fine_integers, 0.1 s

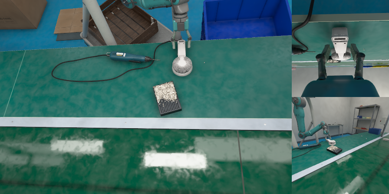R 668 -48 40, 36 -35 -87, 69 72 0, 60. Camera 1157 -514 955, -40 15 -90, 65 74 -17
66783,-4826,4043,9811,24538,-2686,6002

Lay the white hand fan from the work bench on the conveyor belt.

67164,-5172,2725,9791,24522,-2662,6000
